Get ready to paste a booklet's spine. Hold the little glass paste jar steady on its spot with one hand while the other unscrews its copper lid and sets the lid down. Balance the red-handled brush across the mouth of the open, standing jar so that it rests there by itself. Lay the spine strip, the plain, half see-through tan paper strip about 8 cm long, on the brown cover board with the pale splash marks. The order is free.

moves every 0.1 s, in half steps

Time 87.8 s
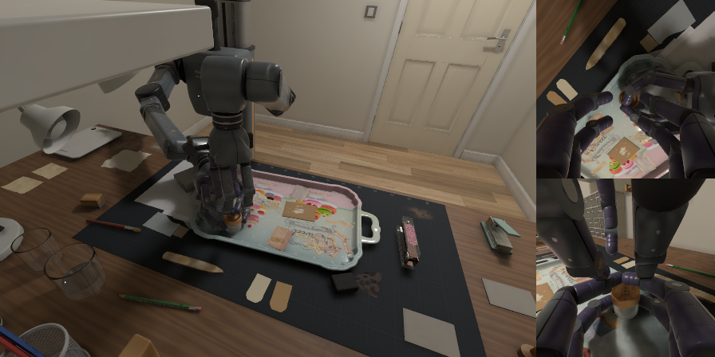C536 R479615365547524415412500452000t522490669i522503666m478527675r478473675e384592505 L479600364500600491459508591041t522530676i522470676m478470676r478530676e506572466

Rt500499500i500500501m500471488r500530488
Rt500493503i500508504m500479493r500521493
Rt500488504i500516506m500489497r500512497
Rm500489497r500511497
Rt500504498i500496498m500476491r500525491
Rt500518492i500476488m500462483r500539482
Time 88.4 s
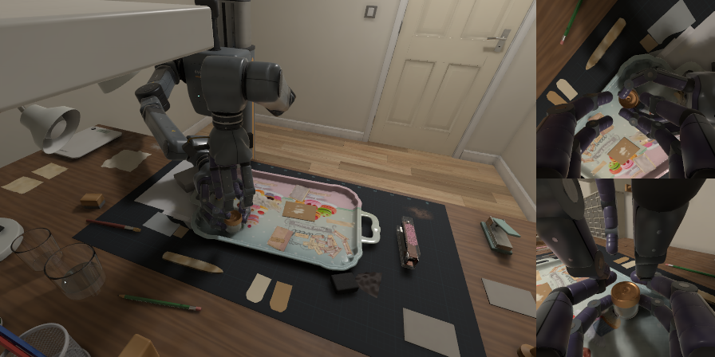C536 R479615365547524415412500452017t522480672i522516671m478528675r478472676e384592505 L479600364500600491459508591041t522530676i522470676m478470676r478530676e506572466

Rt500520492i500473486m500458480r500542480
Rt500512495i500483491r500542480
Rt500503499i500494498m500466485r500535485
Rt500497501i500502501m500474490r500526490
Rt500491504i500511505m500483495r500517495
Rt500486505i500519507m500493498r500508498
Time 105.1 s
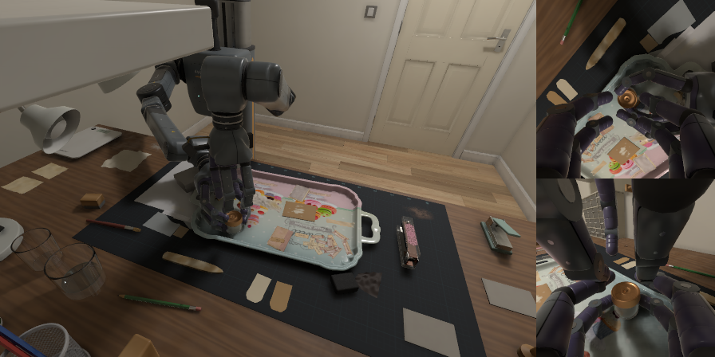C536 R479615364547524415412500452035t522472676i522526676m478527676r478473676e385592505 L479599364500600491459508591041t522530676i522470676m478470676r478530676e506572466

Rt500473502i500517503
Rt500475500i500518502
Rt500481499i500518500
Rt500486500i500518500
Rt500490500i500518498
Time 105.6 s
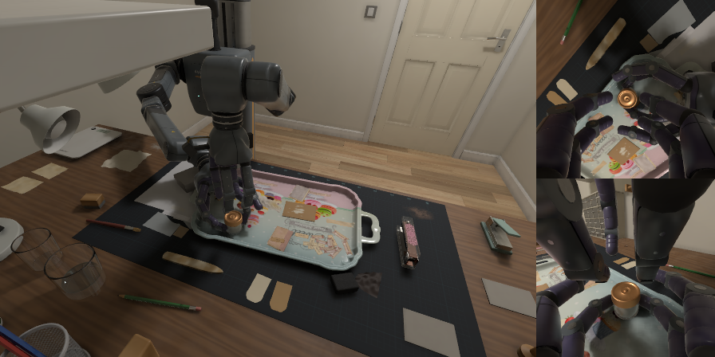C536 R479615364547524415412500452102t522434677i522555679m478527676r478473676e385592505 L479599364500600491459508591041t522530676i522470676m478470676r478530676e506572466

Rt500492500i500518498
Rt500491500i500516498
hold
hold
hold
hold
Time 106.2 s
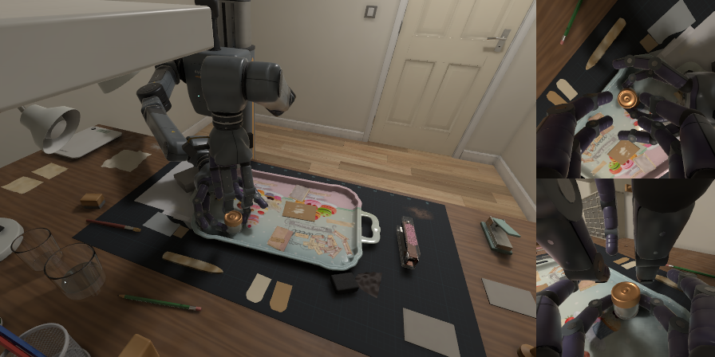C536 R479615364547524415412500452135t522422677i522576676m478527676r478473676e385592505 L479599364500600491459508591041t522530676i522470676m478470676r478530676e506572466

Rt500491498i500507499
hold
Rt500491498i500507499
Rt500493498i500506499
Rt500493498i500506499
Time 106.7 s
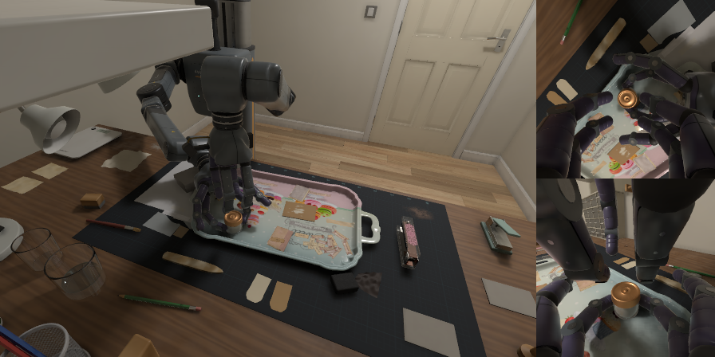C536 R479615364547524415412500452151t522409675i522586675m478527676r478473676e385592505 L479599364500600491459508591041t522530676i522470676m478470676r478530676e506572466

Rt500493498i500506499
Rt500493498i500506499
hold
hold
hold
L502518500506500500500
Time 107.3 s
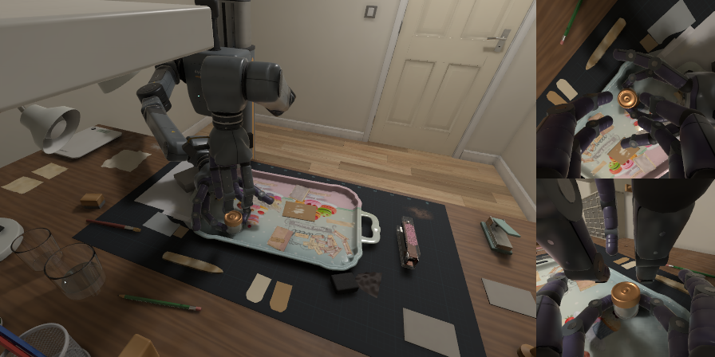C536 R479615364547524415412500452151t522401672i522593674m478527676r478473676e385592505 L479599364500600491459508591041t522530676i522470676m478470676r478530676e506572466

L502534500512500500500
L500540498512500498500
L500534498508498498500
L500526500504498500500
L500520500502500500500
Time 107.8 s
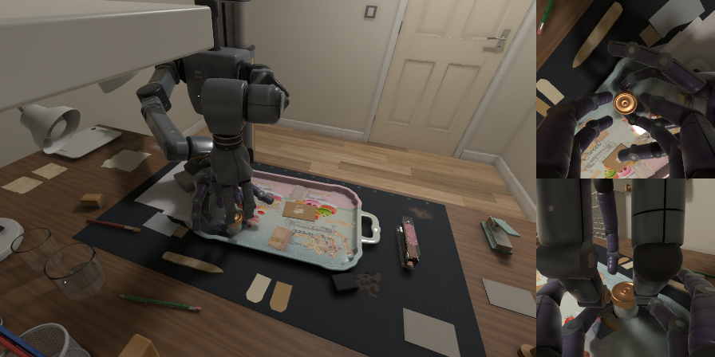C536 R479615364546524415412500452151t522401672i522593674m478527676r478473676e385592505 L479608364500600500458500591041t522530676i522470676m478470676r478530676e501571465

R500500500 L502518500
L500518500
L500518500
L500516502
L500510502
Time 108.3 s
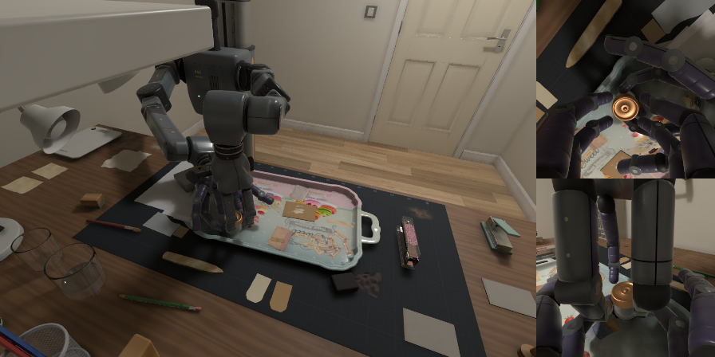C536 R479615364547524415412500452151t522401672i522593674m478527676r478473676e385592505 L479614365500600500458500591041t522530676i522470676m478470676r478530676e502574465

hold
hold
hold
L496498498t500491500i500508500m500508500r500492500
L494498498t500488500i500511500m500512500r500488500
L494500498t500495500i500504500m500504500r500496500
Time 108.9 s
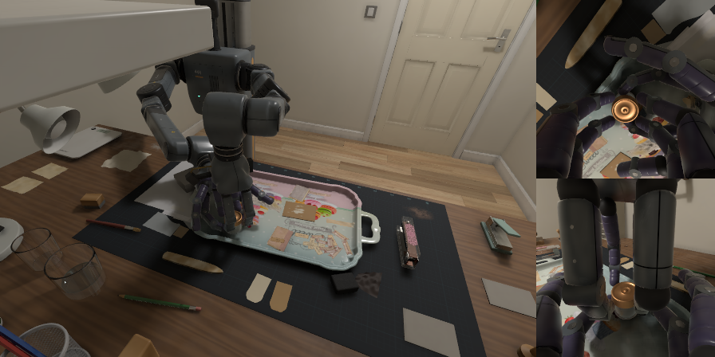C536 R479615364547524415412500452151t522401672i522593674m478527676r478473676e385592505 L478614364500600500458500591027t522523676i522476676m478476676r478524676e501574465

Lt500494498i500509497m500510497r500490497
Lt500488494i500519492m500520492r500481492
Lt500480491i500530487m500531486r500470486
Lt500481491i500528487m500531485r500469485
Lt500485494i500523490m500527488r500473488
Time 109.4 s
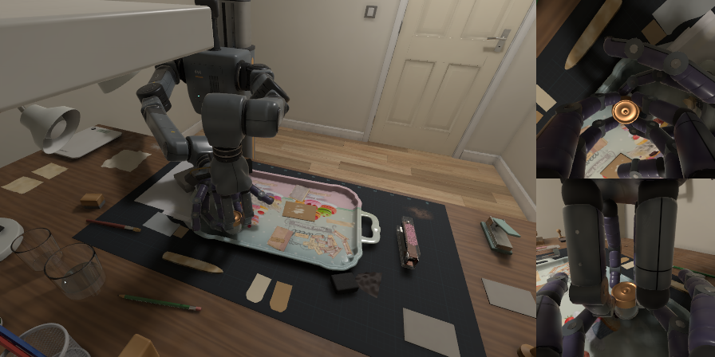C536 R479615364547524415412500452151t522401672i522593674m478527676r478473676e385592505 L478614364500600500458500591015t523517674i522483674m478481675r478520675e501574465

Lt499483492i500526488m500529486r500470486
hold
hold
Lt499483493
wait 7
L498494500
hold
hold
hold
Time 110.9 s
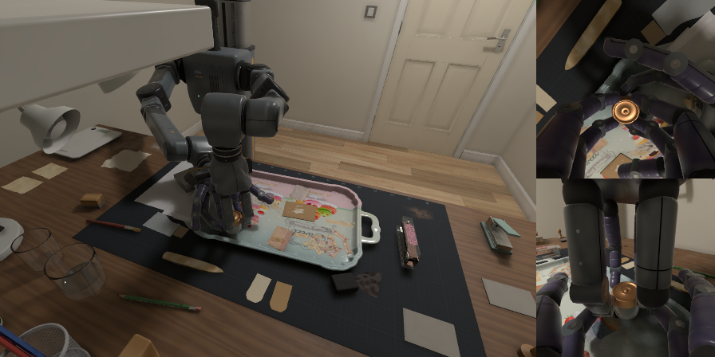C536 R479615364547524415412500452151t522401672i522593674m478528677r478474676e385592505 L478614364500600500459500591015t523517674i522483674m478481674r478520675e501574464

L500498502
L500504502
L500508500
L498508500
L498512500500494500500
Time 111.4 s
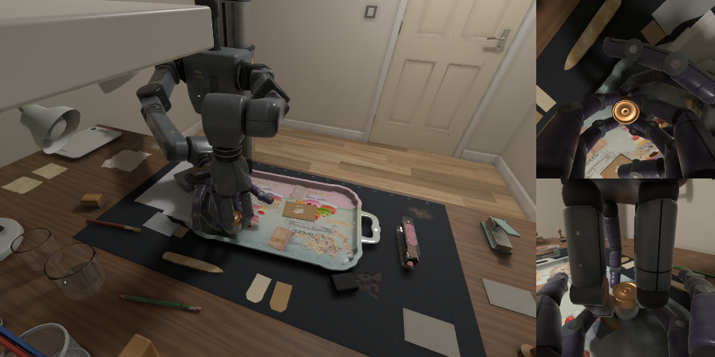C536 R479615364547524415412500452151t522401672i522593674m478528677r478474676e385592505 L478615364500600500458500591015t523517674i522483674m478481674r478520674e501575465

L500514500500484500500
L500516500500474500500
L500518498502464500500
L502518498502458500500i501525489m501529487r501471487
L502518498502454500500i500525489
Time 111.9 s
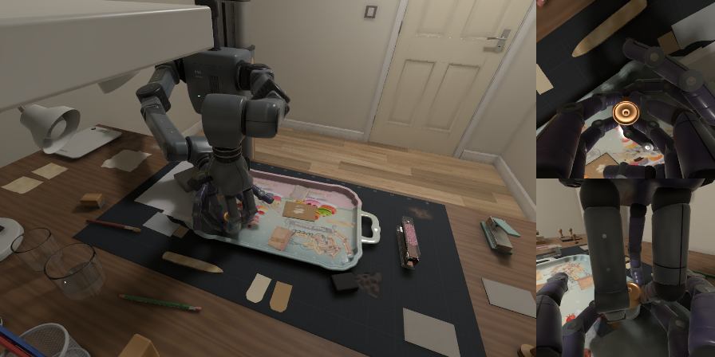C536 R479615365547524415413500451151t522401672i522593674m478530678r478476674e384592505 L478615364500600500435500576010t523515673i522485673m478480674r478521674e502575465

L502518500502452500500
L504518498500456498500
L504518496500466498500
hold
hold
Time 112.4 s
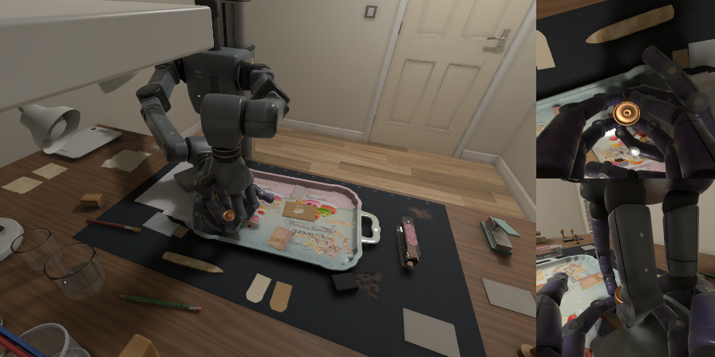C536 R479615365548524415413500451151t522401672i522593674m478531679r478479673e384593505 L477615364500600500418500557008t523515673i522488672m478480674r478522675e501575464

L506518498
hold
hold
L506518496500480500500
L506518496500466500500
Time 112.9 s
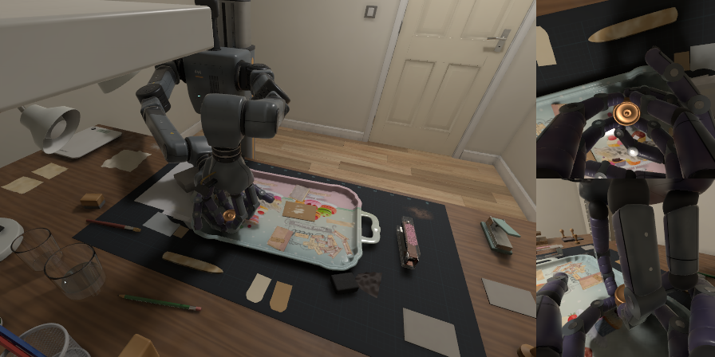C536 R480615365548523416413500450151t522401672i522593674m478532679r478480672e384593505 L477615364499600500414500551007t523515673i522488672m478480674r478523675e502575464

L506518498500454500500
Ri500501499 L508518498502446500500
L508518496502442500500
L508518496500442498500i500519490r500467485
L508518498500450498500
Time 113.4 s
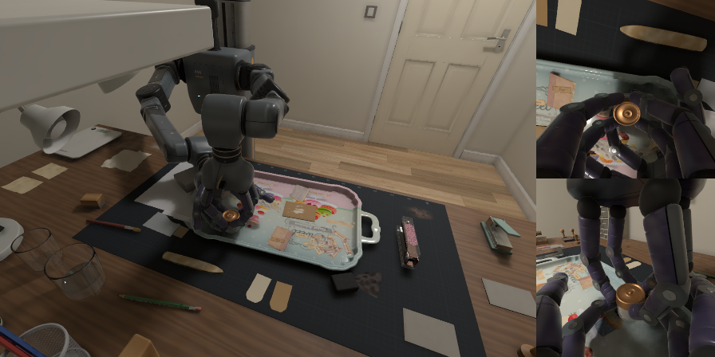C536 R480615365548523416413500450151t522401672i522593673m478533679r478480672e384593505 L478615364500600500401500514006t524514673i522489672m478481674r478524675e501575464

L506518498500460500500
Rm500454479 L506518498500476500500
Rr500537483
hold
hold
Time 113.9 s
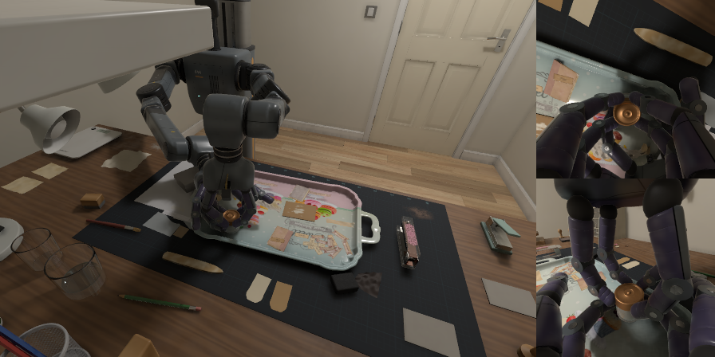C536 R479615365547524415412500452151t522401672i522594673m478531678r478478673e385592505 L478615364499600500400499496006t524514673i522489672m478481674r478524675e502575465

L506516498500480498500
L506516498500460498500
L506516500502442498500
L506516500502428498500
L506516500500414498500
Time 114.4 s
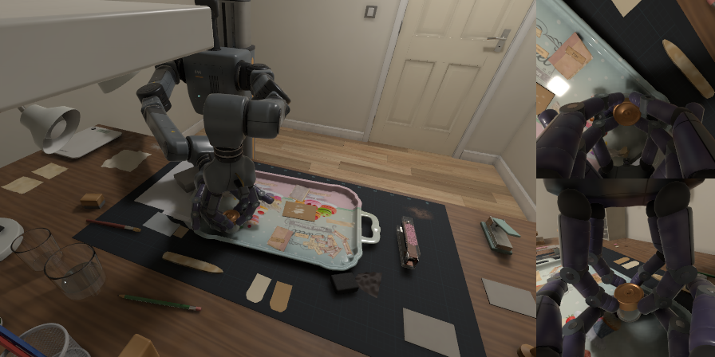C536 R479615364547524415412500452151t522401672i522594673m478531678r478478673e385592505 L478615365499600500413499450006t524513673i522489672m478481674r478523675e502576465

L506516502500406498500
L506516502502402498500
L506516502502400498500e504520500
L504516502502402498500
L504516502502402498500
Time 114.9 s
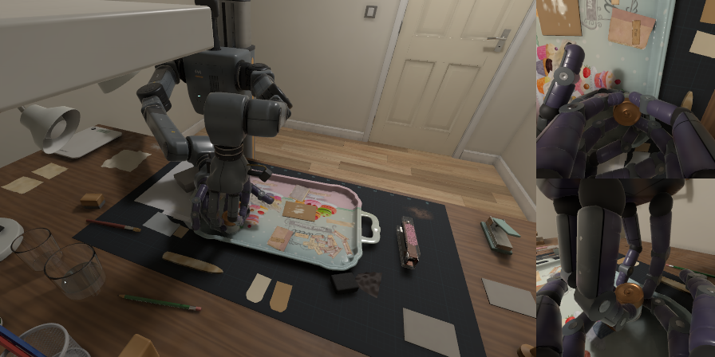C536 R479615364547524415412500452151t522401672i522594673m478530678r478478674e385592505 L478615365499600499485499401005t524513673i522489672m478481674r478523675e504579465

L504516502502400498500
L504516502504398498500
L502516502504396498500
L502514500504396498500
L502514500502402498500
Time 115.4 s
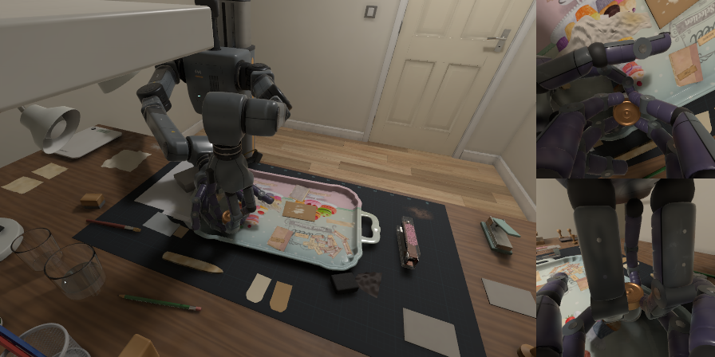C536 R479615364547524415412500452151t522401672i522594673m478530678r478478674e385592505 L478615366499600499565500424005t524513673i522488672m478481674r478523675e504579465

L502514500502410498500
L504512500504424498500
L504512500504438500500
L504512500502460500500
hold
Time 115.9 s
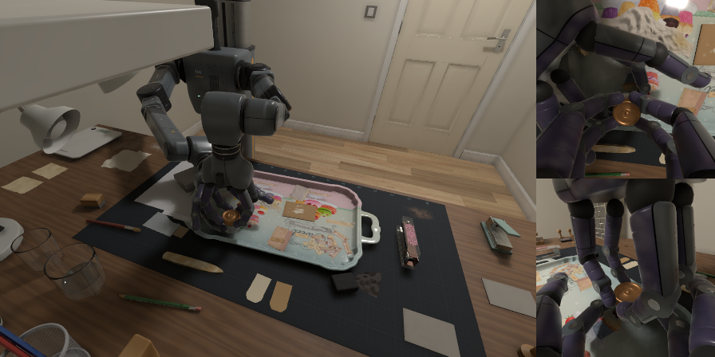C536 R479615364547524415412500452151t522401672i522594673m478530678r478478674e385592505 L477615365499600499598500478005t524513673i522488672m478481674r478523675e503580465

hold
L504508500
L504506500
L504504502
L504500502
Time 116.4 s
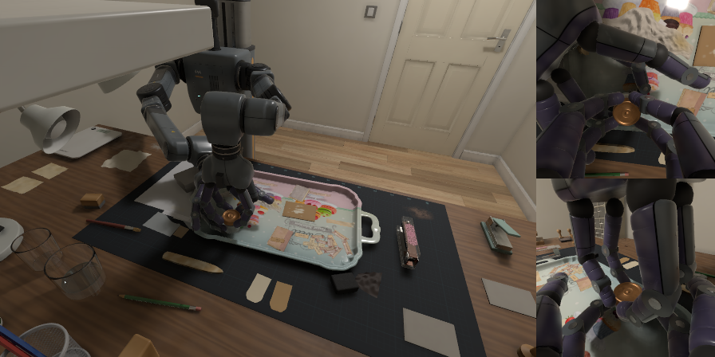C536 R479615364547524415412500452151t522401672i522594673m478530678r478477674e385592505 L477614366500600499598500478005t524513673i522488672m478481674r478523675e503579465

L504498500e500484498
L502494500
L502488502
L502486502
Lt498493496i500513494m500521491r500475490
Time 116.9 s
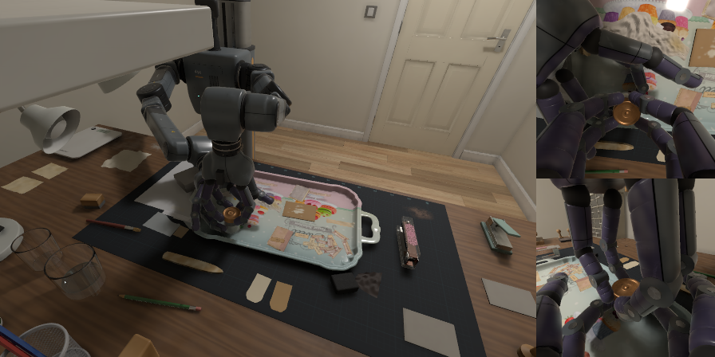C536 R479615364546524415412500452151t522401672i522594673m478530678r478477674e385592505 L478612366500600500598500478005t524513673i522488672m478481674r478523675e503577465

Lt498494497i500511495m500520492r500476491
hold
L500500500
hold
L500492500
L502472502
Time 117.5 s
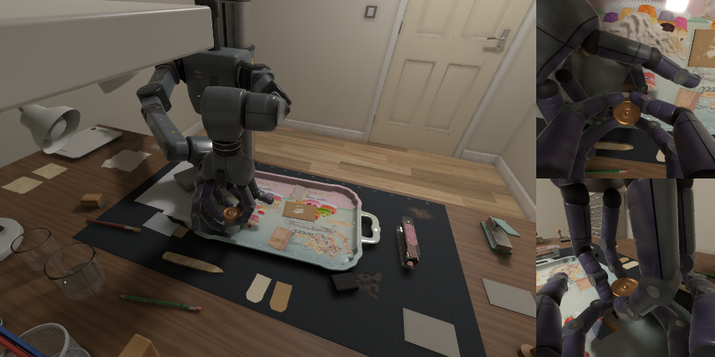C536 R479615364546524415412500452151t522401672i522594673m478530678r478477674e385592505 L478612366500600500598500478007t524514673i522488672m478480675r478523675e503576465

L512450506
L536438515
L557442522500506498500
L565462524500518500500t499492496i500513494m500521491r500474490
L561480522500530500500t499490495i500516492m500525489r500471488e554502511
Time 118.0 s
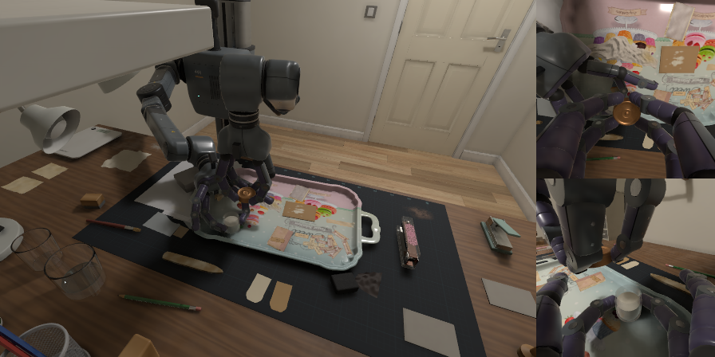C536 R479615364546524415412500452151t522401672i522594673m478530678r478477674e385592505 L487599369500600499597500475007t524514673i522488672m478480675r478523675e510572466

L556494517502534500500t498488494i500519490m500528487r500468486e546498513
L550498517502536500500t498487494i500520490m500529486r500467485e542498513
L546498515500536500500e540500511
L548498515500536500500e540500515
L548498515500536500500e538500515
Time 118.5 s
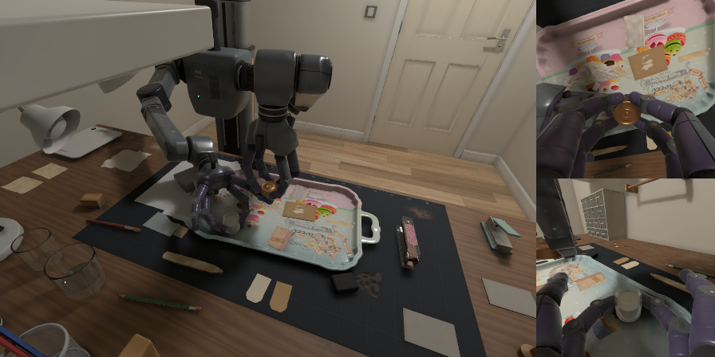C536 R479615364547524415412500452151t522401672i522594673m478530678r478477674e385592505 L502597374500600500581500442005t524513672i522488672m478481674r478523675e522572470

L548500515500536500500e536500513
L548502515502536500500
L548504515502534500500
L548506515500534500500
L548510515500536500500
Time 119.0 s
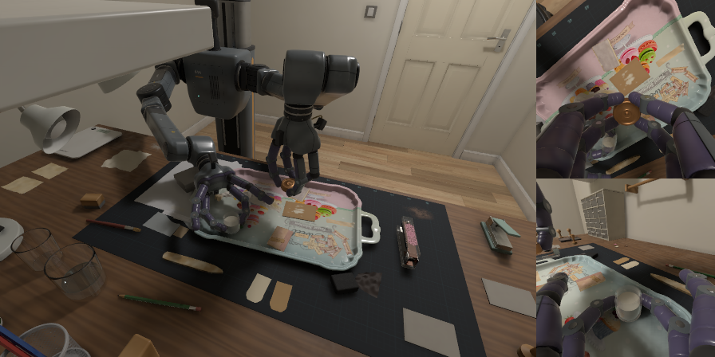C536 R479615364547524415412500452151t522401672i522594673m478530678r478477674e385592505 L516598378500600500557500418005t524513672i522488672m478481674r478523675e532573475

L548512515500536500500
L548512515500536500500
L550512517500536500500
L548512517500534500500
L548510515500534500500
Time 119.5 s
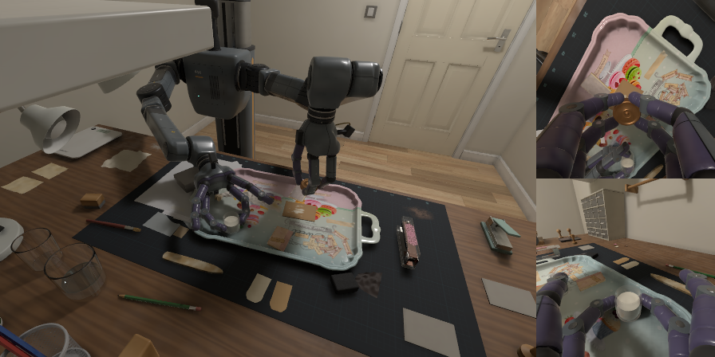C536 R479615364547524415412500452151t522401672i522594673m478530678r478477674e385592505 L529601383500600500526500403005t524513672i522488672m478481674r478523675e541576480

L548512515500536500500
L548512515500536500500
L550512515500536500500
L550510515500536500500
L546516515500534500500
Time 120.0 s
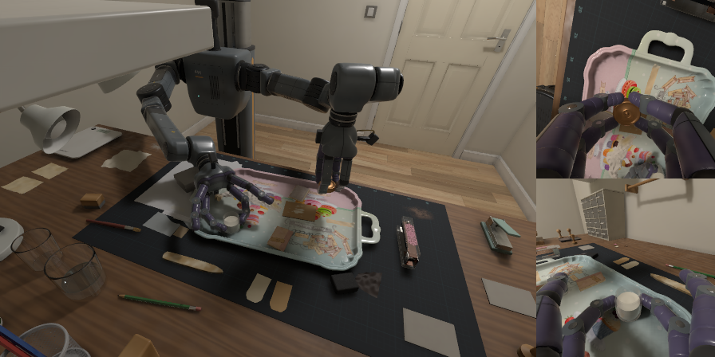C536 R479615364547524415412500452151t522401672i522594673m478530678r478477674e385592505 L541604387500600500495500400005t524513672i522488672m478481674r478523675e548577486

L542528513500530500500
L532540511500522500500
L516544506500512500500
L506540502t498489495i500518492m500527488r500468487
L500530500t498494498i500511496m500520492r500476491
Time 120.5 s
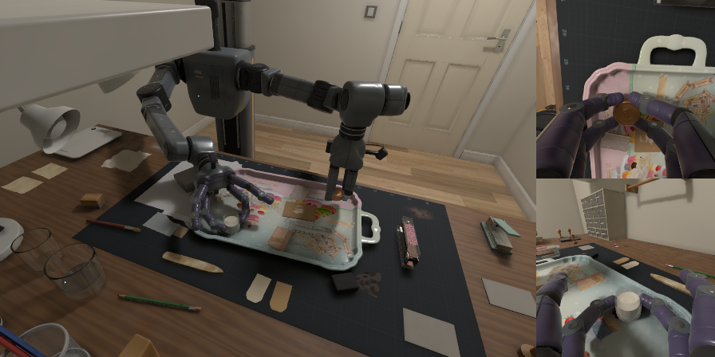C536 R479615364547524415412500452151t522401672i522594673m478530678r478477674e385592505 L549615389500600500474500403005t524513672i522488672m478481674r478523675e553580491

L500522500498500500500
L500518502
L500518502500500500500
L500518500
L500516500
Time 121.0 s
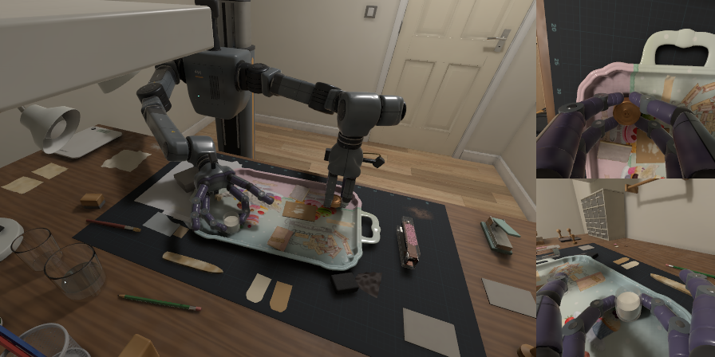C536 R479615364547524415412500452151t522401672i522594673m478530678r478477674e385592505 L549621389500600500474500404007t524514673i522488672m478480675r478524676e554582492

L500508500
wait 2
Lm500520492
Lt499497498i500507497m500515494r500481493
Lt499507501i500494501m500502498r500494497
Lt499515503i500484504m500491501r500505500
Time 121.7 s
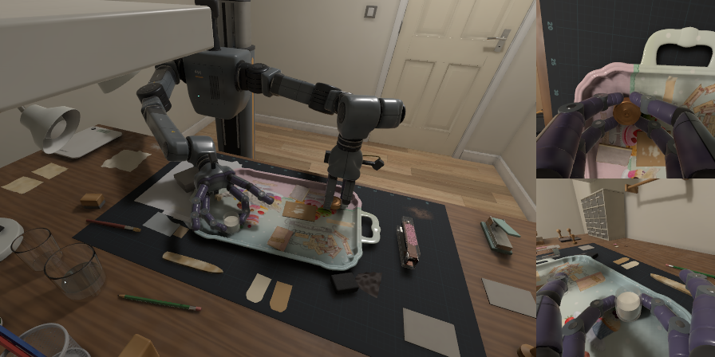C536 R479615364547524415412500452151t522401672i522594673m478530678r478477674e385592505 L550622389500600500474500404008t524514673i522487672m478480675r478524676e554582492

Lt499516503i500482503m500489501r500507500
Lt499512502i500484503m500490502r500508501
Lt499504501i500493501m500495501r500504501
Li500499500m500499500
Lt500499500
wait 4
Lr500499499
hold
hold
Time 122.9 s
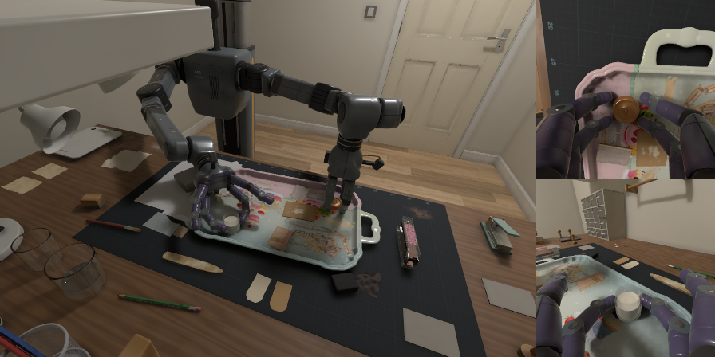C536 R479615364547524415412500452151t522401672i522594673m478530678r478477674e385592505 L549622389500600500474500403042t522531676i522469676m478470676r478531676e554582492

hold
hold
L500502500
hold
Lr500501501
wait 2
L500482500i500501501
L500462498
L496444484498500494500
L495440468496500488500i500500499
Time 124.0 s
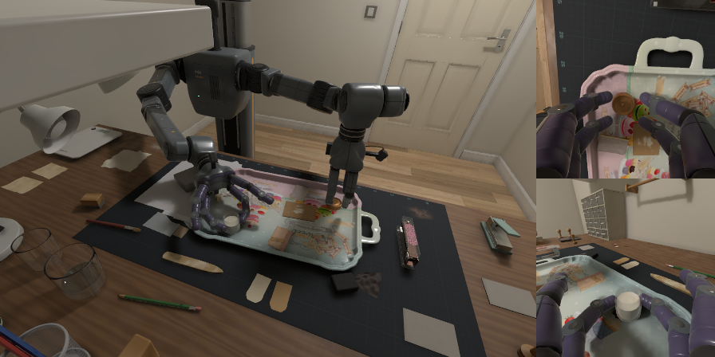C536 R479615364546524415412500452151t522401672i522594673m478530678r478477674e385592505 L550613387503600499474499403042t522531676i522470677m478470676r478531676e552580490

L493458454496500482500
L495482448495500480500i500499500
L495496454494500482500
L497500464496500486500
L499500472496500488500
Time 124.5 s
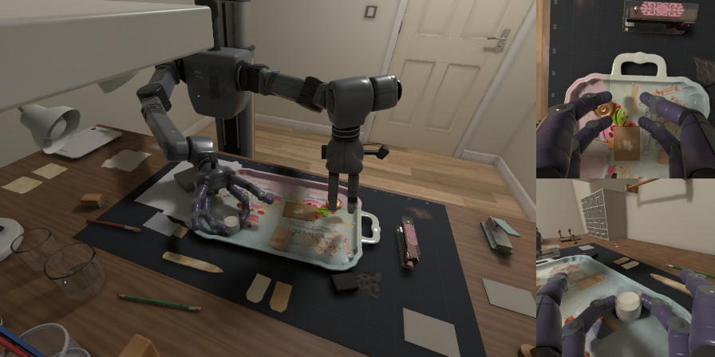C536 R479615364546524415412500452151t522401672i522594673m478530678r478477674e385592505 L549609375517599496474500403043t522531676i522469676m478470676r478531676e541575480

L499498476496500490500
L499498478496500490500
L497500480496502492500
L498500488498500494500
hold
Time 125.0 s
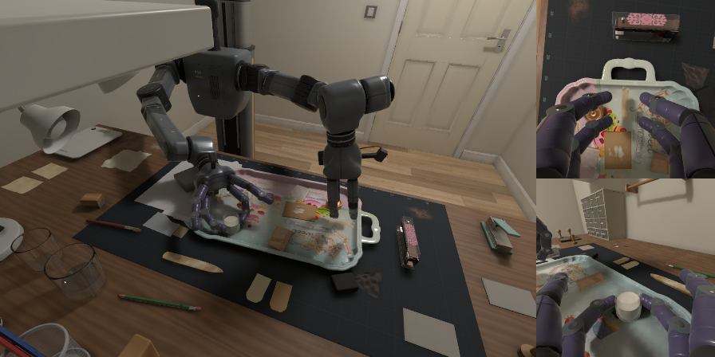C536 R479615364546524415412500452151t522401672i522594673m478530678r478477674e385592505 L549609371523597494474500403043t522531676i522469676m478470676r478531676e536573477

hold
hold
hold
Lt500508502i500492502m500492503r500508502
Lt500522504i500474504m500473505r500526504
Lt500540503i500457502m500458503r500542502
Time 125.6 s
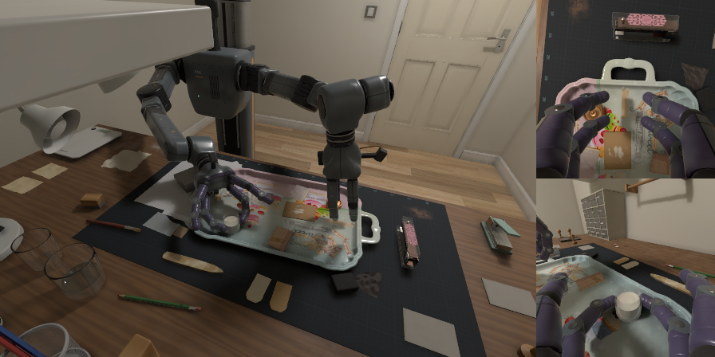C536 R479615364546524415412500452151t522401672i522594673m478530678r478477674e385592505 L549609371523597494474500403052t522536678i522464678m478465678r478536678e536573477

Lt500545498i500455498m500455497r500545498
Lt500530496i500469495m500468495r500532495
Lt500516496r500516496
Lt500507498m500494498
hold
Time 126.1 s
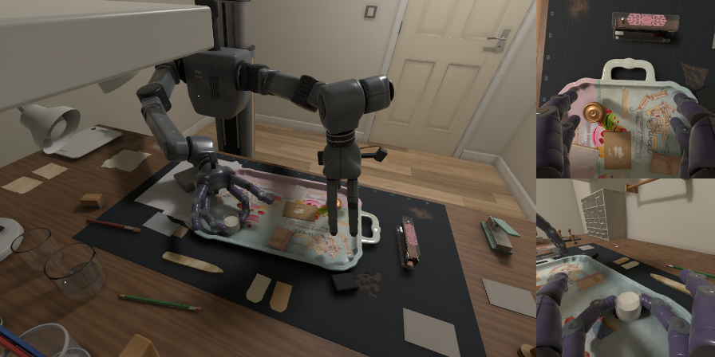C536 R479615364546524415412500452151t522401672i522594673m478530678r478477674e385592505 L549609371523597494474500403151t522587676i522413676m478413676r478587676e536573477

Li500499500
L500502500t500490500i500505500m500505500r500495500
L502510500500502500500t500486500i500512500m500512500r500488500
L504518500500504500500t500488500i500512500m500512500r500488500
L504524500t500492500i500511500m500511500r500489500
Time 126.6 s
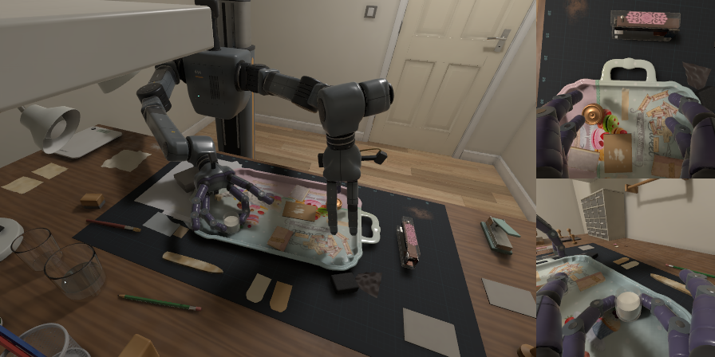C536 R479615364547524415412500452151t522401672i522594673m478530678r478477674e385592505 L550611371523597493472500404132t522576676i522424676m478424676r478576676e537574478

L502522500500502500500t500495500i500512500m500511500r500489500
Lt500496500i500512500m500511500r500489500
L500502500t500495500i500511500m500511500r500489500
Lt500493500i500512500m500511500r500489500
Lt500492500i500512500m500511500r500489500
